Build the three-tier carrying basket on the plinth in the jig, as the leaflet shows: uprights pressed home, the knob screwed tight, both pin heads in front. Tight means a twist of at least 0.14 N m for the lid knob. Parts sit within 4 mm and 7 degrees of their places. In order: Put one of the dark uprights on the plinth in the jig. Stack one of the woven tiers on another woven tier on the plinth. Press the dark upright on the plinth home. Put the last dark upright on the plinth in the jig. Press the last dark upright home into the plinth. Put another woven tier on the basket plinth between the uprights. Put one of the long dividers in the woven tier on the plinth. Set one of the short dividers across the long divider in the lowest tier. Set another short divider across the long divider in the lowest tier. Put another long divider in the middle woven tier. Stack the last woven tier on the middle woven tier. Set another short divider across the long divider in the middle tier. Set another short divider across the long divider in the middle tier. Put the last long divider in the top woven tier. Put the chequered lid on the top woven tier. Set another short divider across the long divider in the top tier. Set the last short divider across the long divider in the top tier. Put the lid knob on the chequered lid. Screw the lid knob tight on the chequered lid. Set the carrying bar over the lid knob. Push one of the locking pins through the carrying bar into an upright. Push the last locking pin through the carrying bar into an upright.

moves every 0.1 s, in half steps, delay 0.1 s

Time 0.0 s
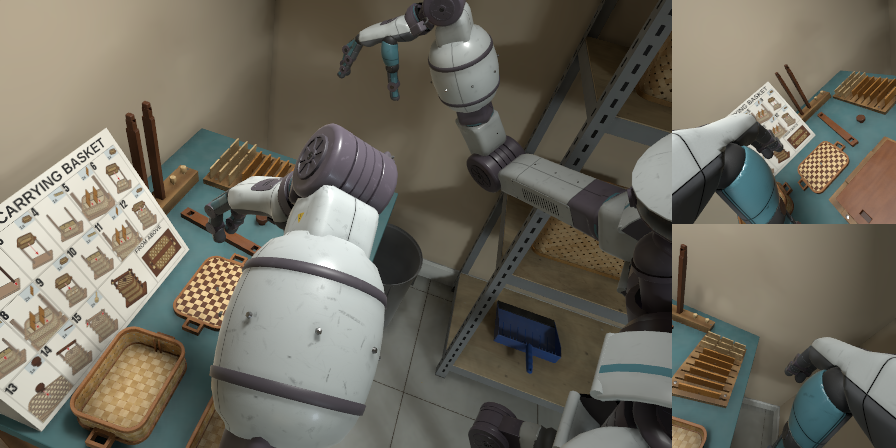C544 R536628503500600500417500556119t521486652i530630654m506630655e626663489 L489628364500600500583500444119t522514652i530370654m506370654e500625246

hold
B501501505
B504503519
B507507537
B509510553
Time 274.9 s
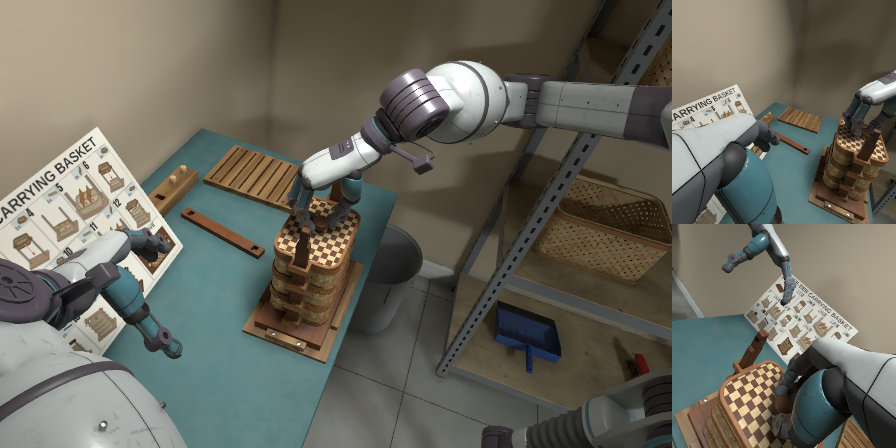C544 R513642397500600499400500492019t520540652i534581654m508576654e621614478 L459634345554581521536500407119t521526645i530358646m505357648e520602235

R498500498502514500500
hold
hold
R498500500500524498500
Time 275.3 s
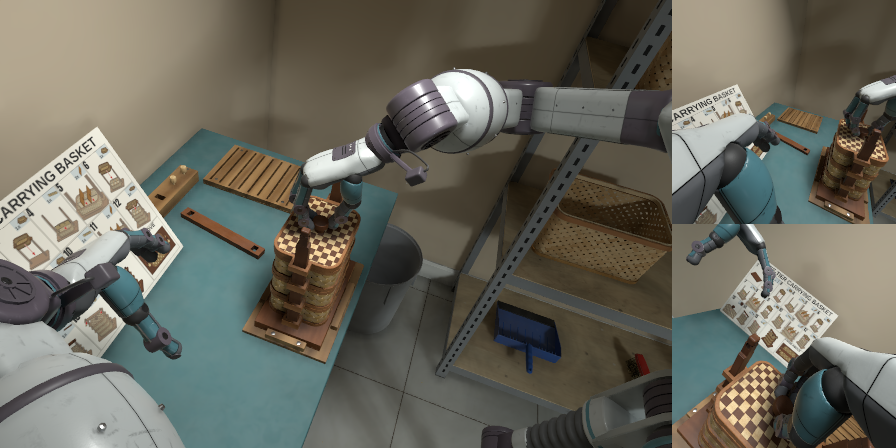C544 R513642397500600499400500508018t518540652i534580654m508577654e618616476 L458634345554581521536500407119t521526645i530358646m505357648e520602235

R498500498500548498500t507523493i498489497
R498502498500558500500
R498502498502554500500
R500500498502536500500t510524492
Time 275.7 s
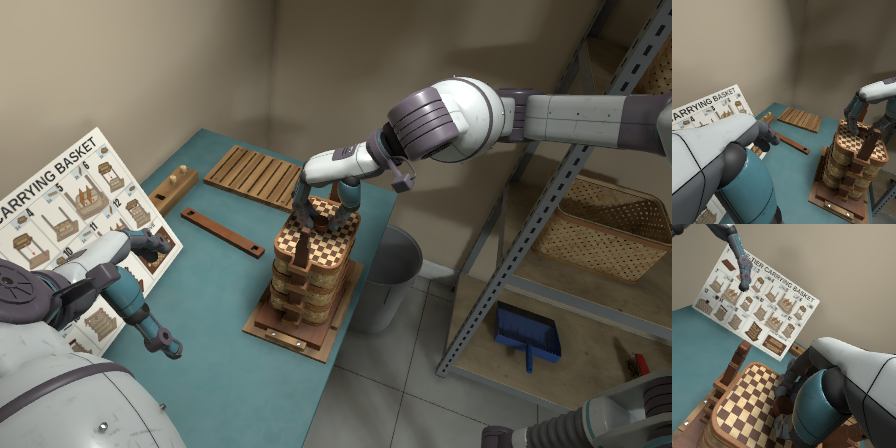C544 R513642396500600499404501529018t517540652i534580654m508577654e613620471 L459634345554581521536500407119t521526645i530358646m505357648e520602235

hold
hold
hold
R498500500500500498500t509518495i498492498m500491497
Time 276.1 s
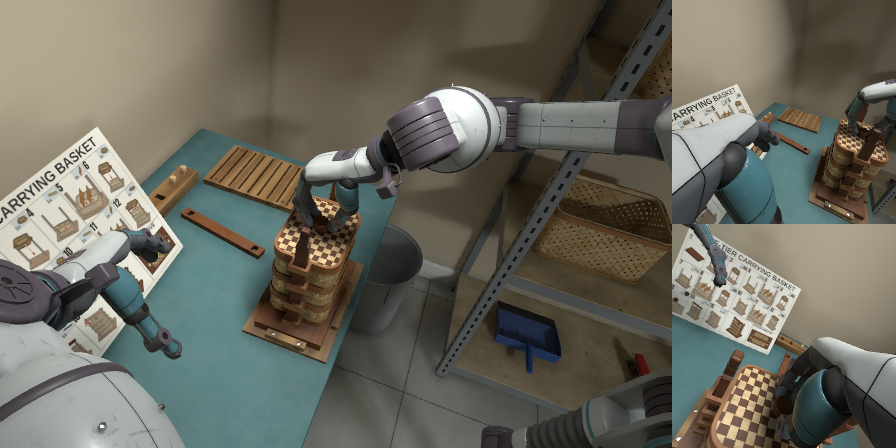C544 R513642396500600499412500548018t516540652i534579654m508577654e609623468 L459634345554581521536500407119t521526645i530358646m505357648e520602235

R498498500500494498500t503506499i499497499m500497499
R498498502500464500500t500499500i500501500m500501500e528474529
R500500502500432500500
R502500502500416500500i500501500m500501500
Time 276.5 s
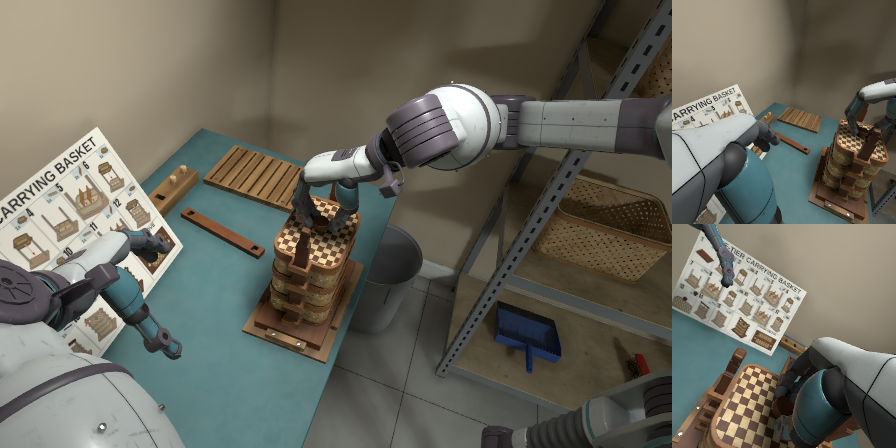C544 R513642396501600500407501537021t517538653i534580654m508578654e611621470 L458635344554581521536500407119t521526645i530358646m505357648e520602235

R500500502498412500500t499500500i500501500m500501500
R498498502496412499500t500499500i500501500m500502500
R498498502496412499500i500501500
R498500502496414501500e509458522
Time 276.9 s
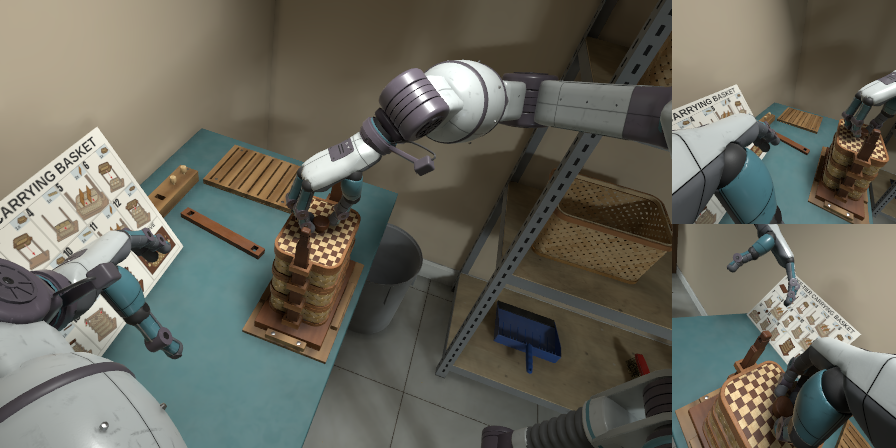C544 R513642397501600501401501483023t517537653i534582654m508579654e620611479 L459634345554581521536500407119t521526645i530358646m505357648e520602235

R497500504496418501500i500499500e492458515
R497498504498442500500i500498500
R498498502498474500500i500498500
Ri500498500
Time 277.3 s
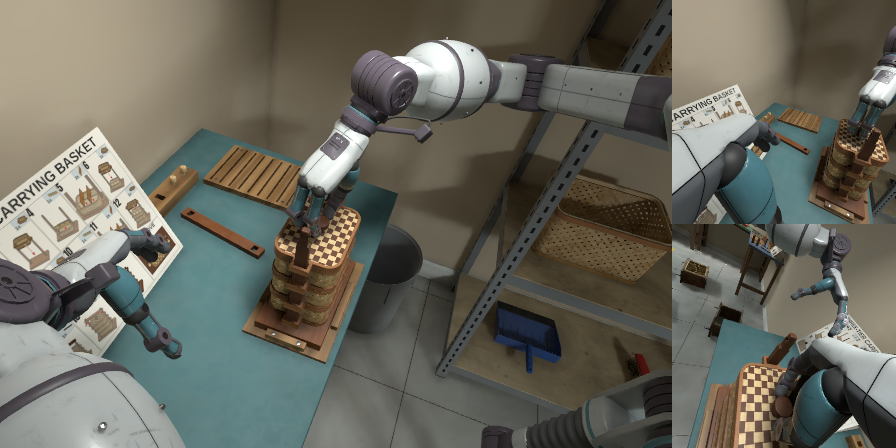C544 R513642397500600500428500430025t517536653i534582654m508581654e620604482 L459634345554581521536500407119t521526645i530358646m505357648e520602235

hold
hold
hold
R502502500i499498499
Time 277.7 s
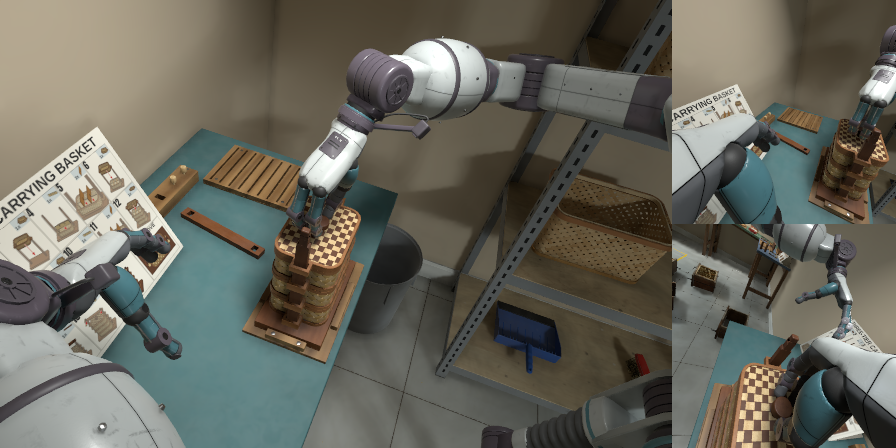C544 R513641397500600500432500426024t517536653i534581655m508581654e619604482 L459634345554581521536500407119t521526645i530358646m505357648e520602235

hold
hold
R502500500500502500500t505499500i500501500m501500500
Ri500502501m501496500
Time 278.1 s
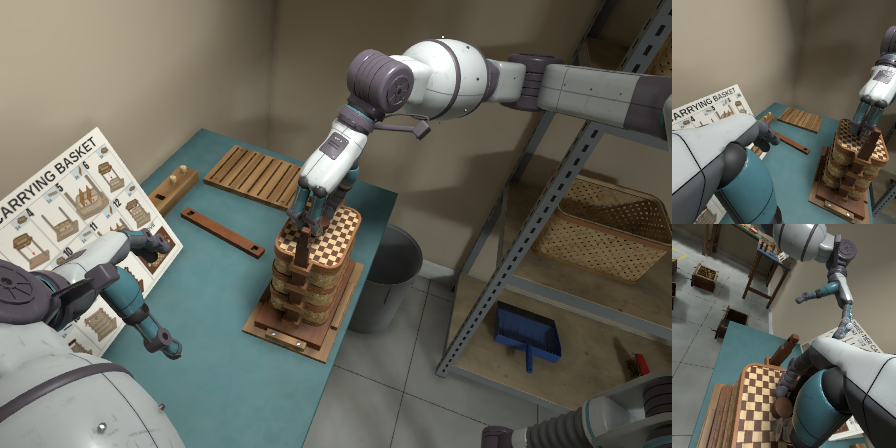C544 R513642397500600500432500427024t517536653i534580654m508581654e620604482 L459634345554581521536500407119t521526645i530358646m505357648e520602235

R500502500500504500500m501495500
Rt501499500m500495500
R500502500500504500500t501506499i499497499m500498498
Rt501512497i499494498m499496497
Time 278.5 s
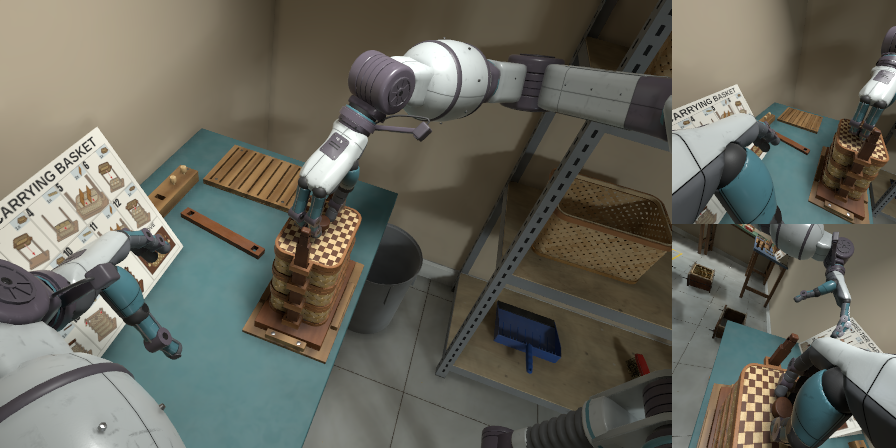C544 R513642397500600499431500428025t521535653i534582655m509578655e620604482 L459634345554581521536500407119t521526645i530358646m505357648e520602235

R502502500500504500500t502516496i499492498m499494497
R500500500500506500500t501512497i500495499m500494498
R500500500500520500500t502513497i499494499m500493498
R500500498500536500500t502515496i499493498m500493497
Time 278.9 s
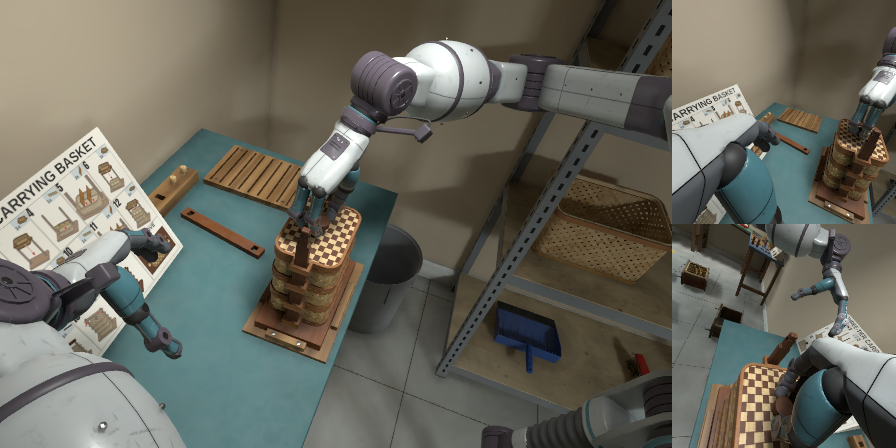C544 R513642397500600499428500430021t521538652i533580654m509578654e621604483 L459634345554581521536500407119t521526645i530358646m505357648e520602235

R502500498500548500500t502516496i499493498m499492497
R502500500500554500500t504518495i499492498m499491497
R500500498500556500500t507520494i498491497m499489496
R500500498502554500500t509521493m500488495
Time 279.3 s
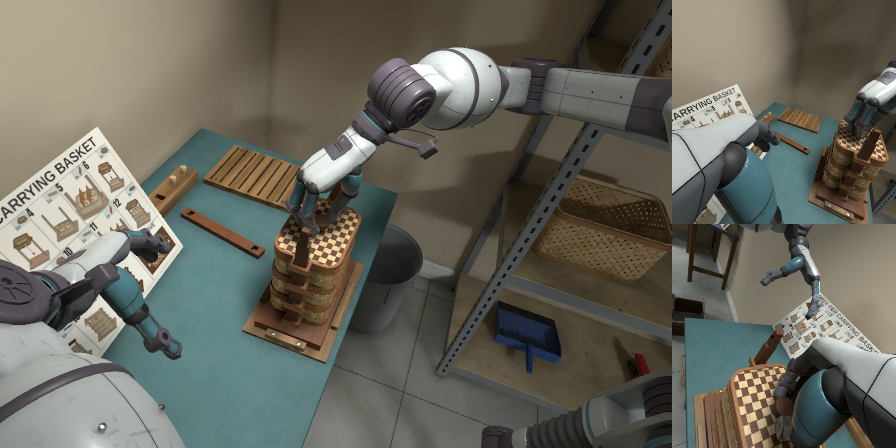C544 R513642397501600499408500461019t516539652i534579654m508578654e622606482 L459634345554581521536500407119t521526645i530358646m505357648e520602235

R500500498502536502500i498490497
Rt511520494m500491496
hold
hold
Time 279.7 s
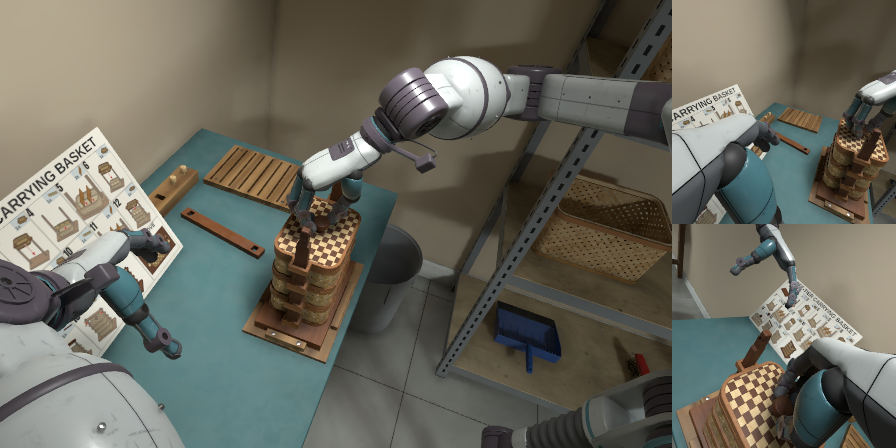C544 R513642397500600499402500480018t515540652i535579654m509577654e622609481 L458634345554581521536500407119t521526645i530358646m505357648e520602235

R502500498500528498500t513523492i497488496m499489495e485506492
R503500496500554498500t513524492i497487496
R501500494500566500500t514526491i497484495m499489496
R501500494500564500500t514526491i497483495m500492497
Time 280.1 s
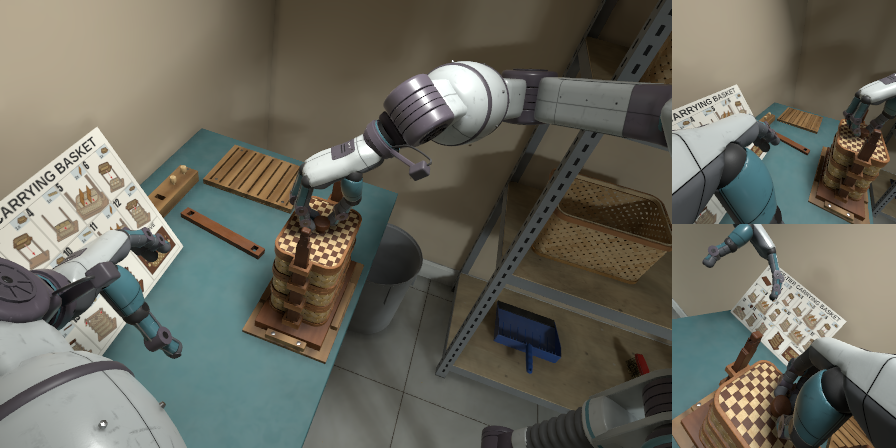C544 R513642397500600499400500505014t515541651i534580654m508572652e619611479 L459634345554581521536500407119t521526645i530358646m505357648e520602235

R499500492502542500500
Rt516525492i496481494m500498500
R499502494
Rt517524491i496480493
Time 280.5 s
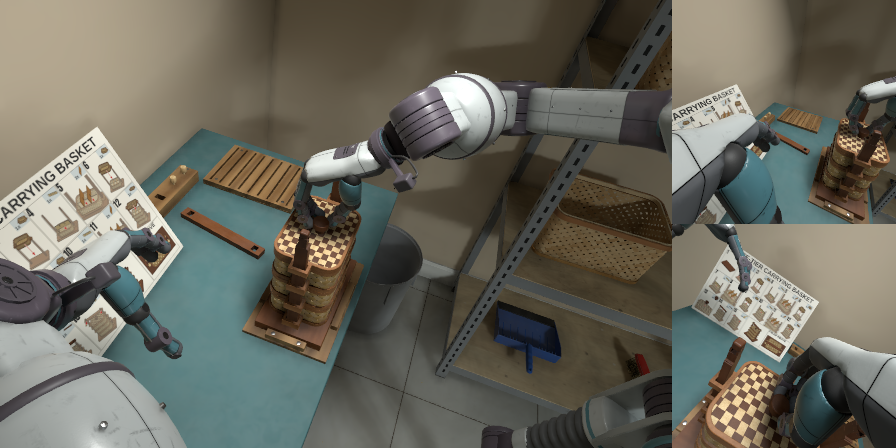C544 R513642397499600499404500528010t515544651i535580655m509568651e614616474 L459634345554581521536500407119t521526645i530358646m505357648e520602235

hold
Rt518523491m500499500
hold
hold
Rt519523491i495479492
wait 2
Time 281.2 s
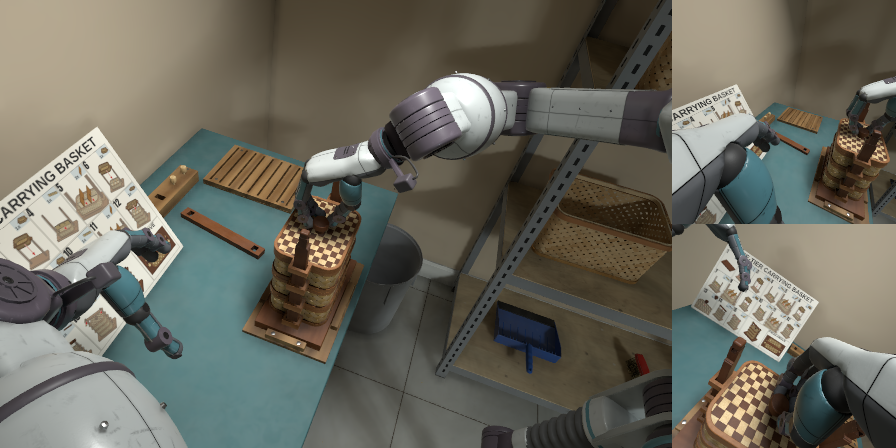C544 R514642397499600500404500528010t515544651i535581655m508568651e614616474 L459634345554581521536500407119t521526645i530358646m505357648e520602235

Rt520524491m500501500
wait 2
Ri497480493m500495497
hold
Rt520524491i497479493m500497499
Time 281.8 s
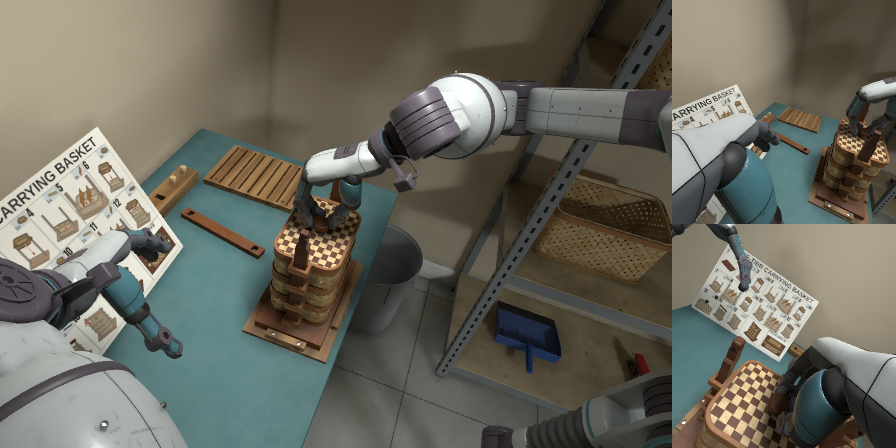C544 R514642397500600500404500528009t516544651i533581654m508566650e614616474 L459634345554581521536500407119t521526645i530358646m505357648e520602235

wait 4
Rt514520493i498482494
Rt507508498i499492498
Rt500499500i499500500
Ri500501500m500501500
Ri500501500m500502500
Rt503499500i500501500
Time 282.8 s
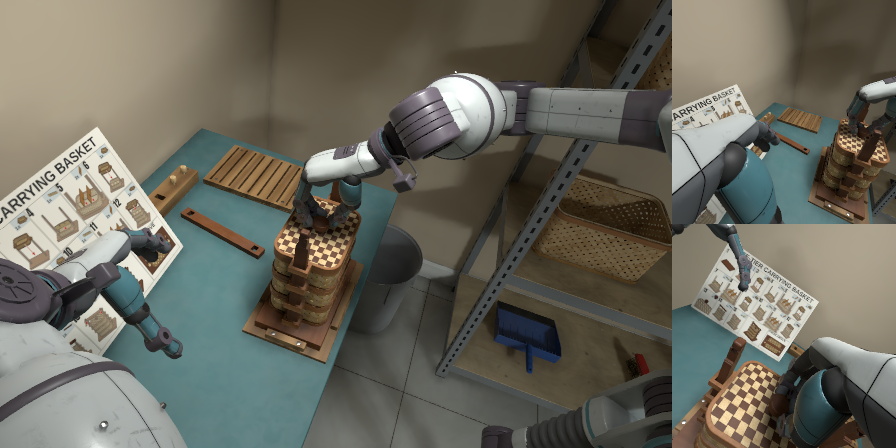C544 R514642397500600500404500529011t514542651i533582655m508564649e614616474 L459634345554581521536500407119t521526645i530358646m505357648e520602235

Rt503498500i500502500m500504501
Rt504493501i500506500m501512503
Rt506487501i500509499m501521504
Rt505488502i500507500m501526505
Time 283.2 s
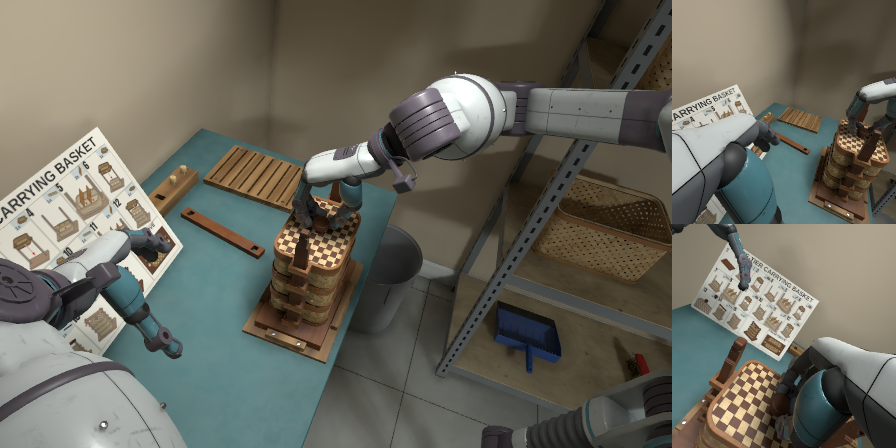C544 R514642397500600500404500529018t517539651i533586655m508567649e613616474 L459634345554581521536500407119t521526645i530358646m505357648e520602235

Rt502493501i501503500m501522503
Ri501499501m500506502
Ri500498500m500497500
R500492502i500497500m500493500
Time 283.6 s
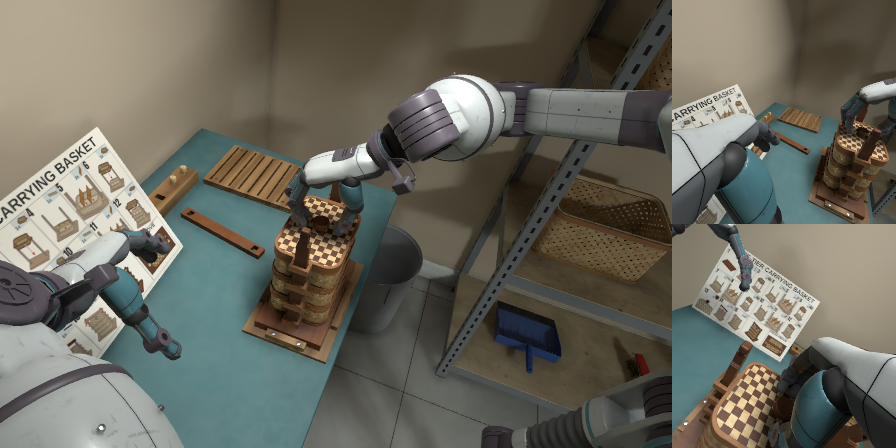C544 R513642396500600500404500529046t521527653i534592655m509595655e613616474 L458634344554581521536500407119t521526645i530358646m505357648e520602235

R500480500i500497500
R500462500i500498500
R500452500e481476505
R493460505500496498500
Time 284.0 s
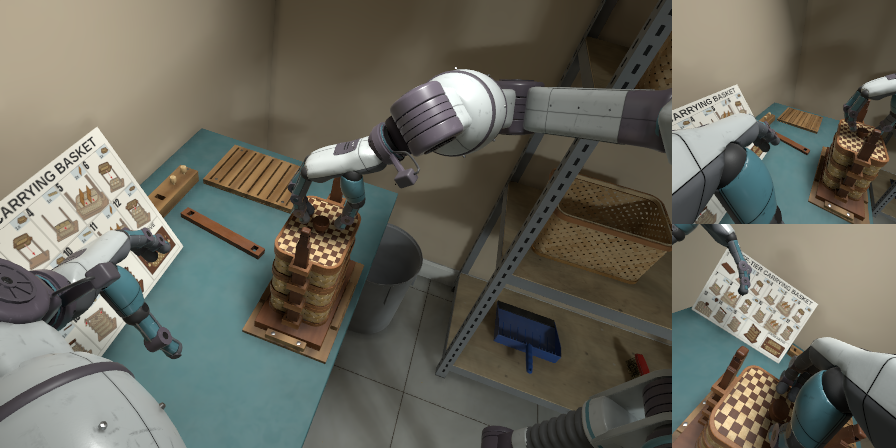C544 R513638397500600500404500529041t521527653i534589655m509588655e612615474 L459634345554581521536500407119t521526645i530358646m505357648e520602235

R484478512500490498500
R470498522500480500500
R458512532500472500500
R447524540498468500500
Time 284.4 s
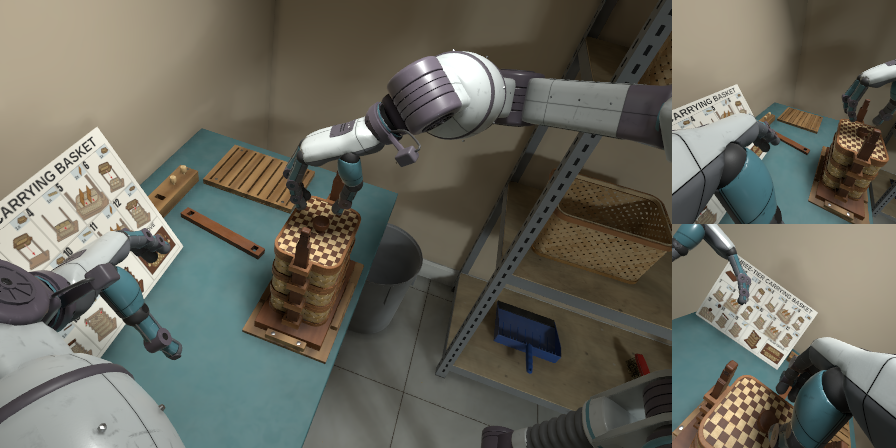C544 R510633399500600500402500521041t521527653i534588655m509588655e610611476 L459634344554581521536500407119t521526645i530358646m505357648e520602235

R440530543498464502500
R438534543498462502500
R438536543500460502500
R438536545500460502500
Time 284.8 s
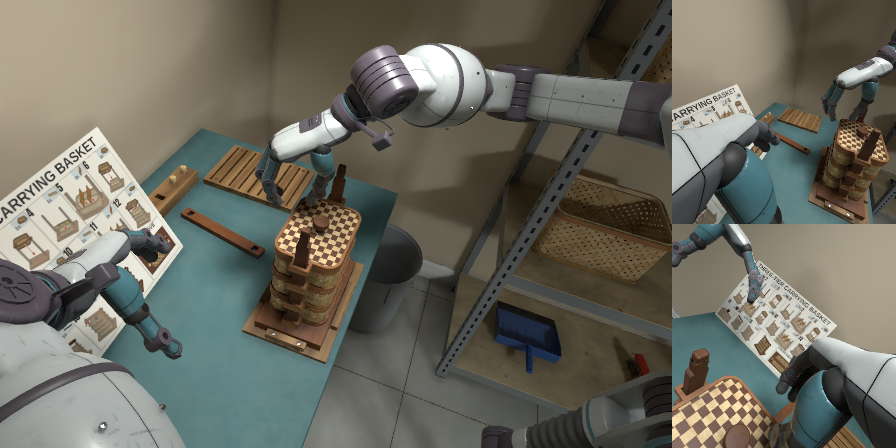C544 R498638407501600500400501495041t521527653i534588655m509588655e613609478 L459634345554581521536500407119t521526645i530358646m505357648e520602235

R440538545500460502500
R440540545498460502500
R440540543498462502500
R447548540500462502500
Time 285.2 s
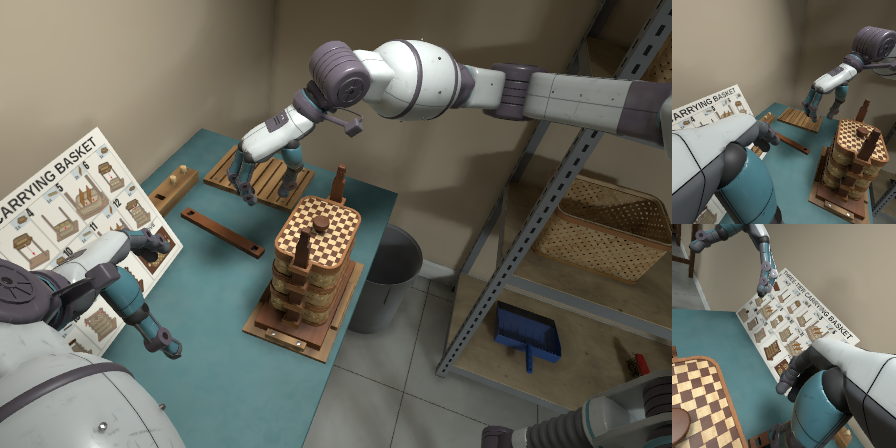C544 R485646416501600500406501466041t521527653i534588655m509588655e610608477 L459634345554581521536500407119t521526645i530358646m505357648e520602235

R456558535500462500500
R462566534500462500500
R460564534500462502500e458510471
R460566534502460502500
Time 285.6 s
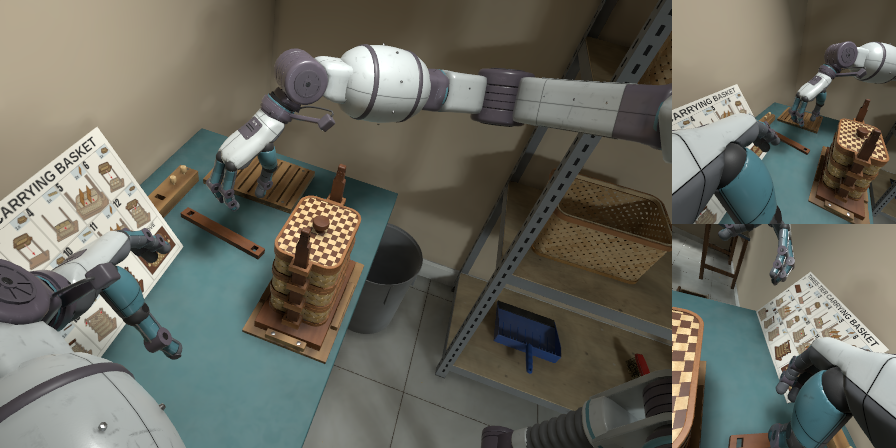C544 R475658424501600499419500441041t521527653i534588655m509588655e602611472 L459635345554581521536500407119t521526645i530358646m505357648e520602235

R458566534502460500500
R461564530502464500500
R463560528502468500500
R472554522502474500500
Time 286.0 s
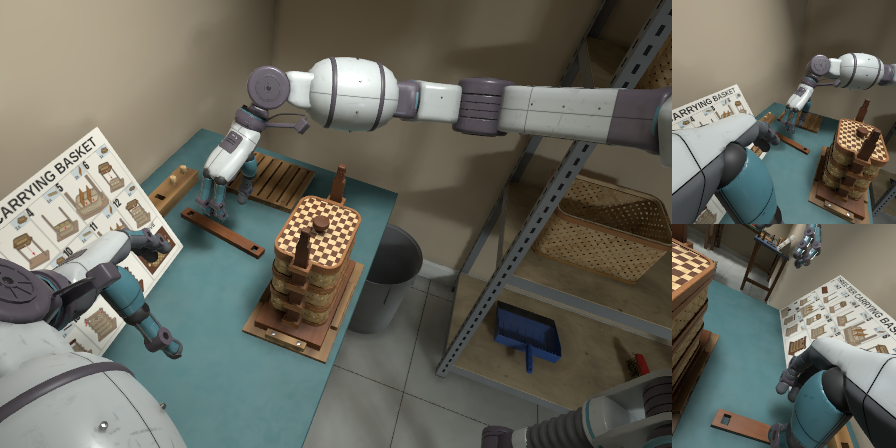C544 R466672431501600499439500421041t521527653i534588655m509588655e590613462 L459635345554581521536500407119t521526645i530358646m505357648e520602235

R481548515502482500500
R491538509502490500500
R497528504
R500516502
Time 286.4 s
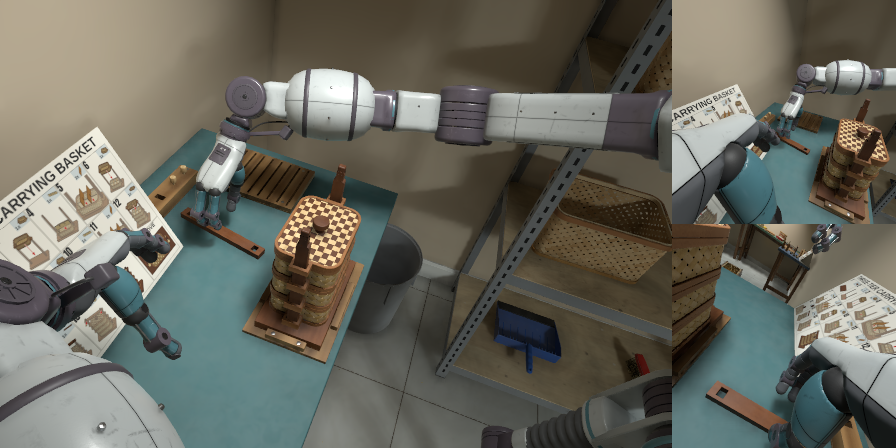C544 R462681434501600499451500413041t521527653i534588655m509588655e580614453 L458635345554581521536500407119t521526645i530358646m505357648e520602235

R500506500
hold
hold
R500510498
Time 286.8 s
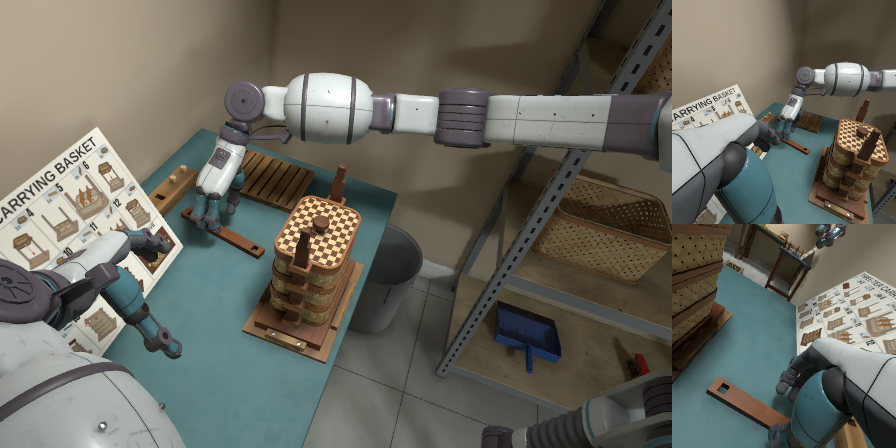C544 R462684435501600500451500413041t521527653i534588655m509588655e580614453 L459634345554581521536500407119t521526645i530358646m505357648e520602235

R500522498
R500534498500502500500
R498540500
R500534500
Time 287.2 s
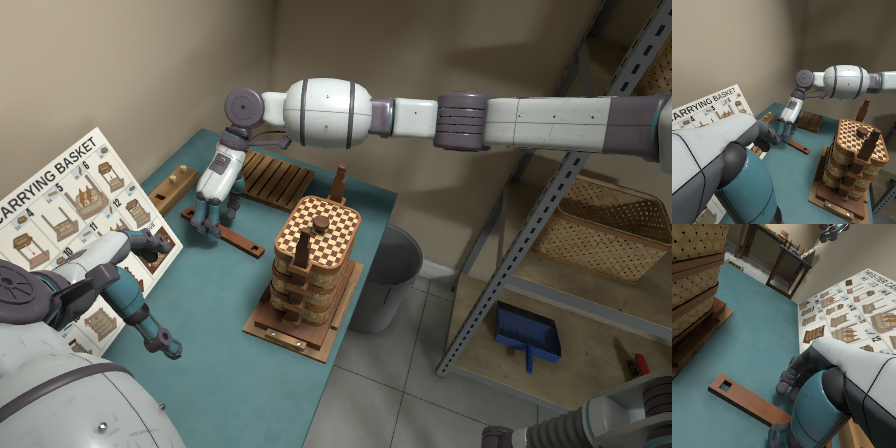C544 R462687434501600500451500413041t521527653i534588655m509588655e580616451 L459635345554581521536500407119t521526645i530358646m505357648e520602235

R500522500
R500510500
hold
hold
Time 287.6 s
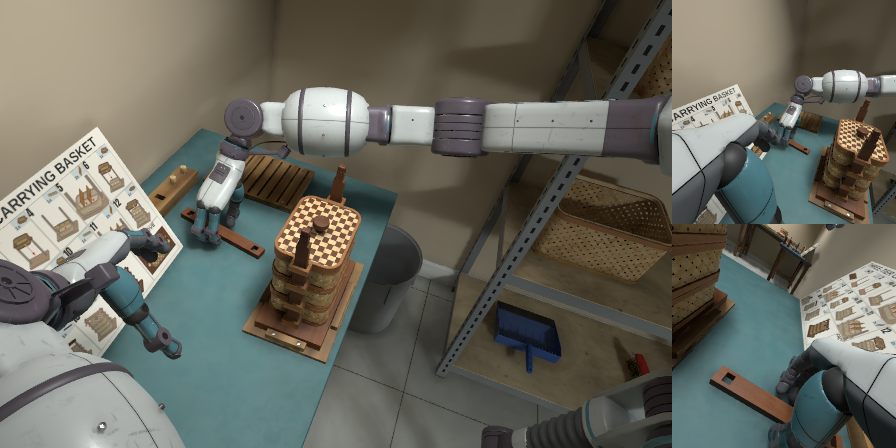C544 R461693434501600500450500413041t521527653i534588655m509588655e579618449 L458634345554581521536500407119t521526645i530358646m505357648e520602235

hold
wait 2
R498500500
hold
hold
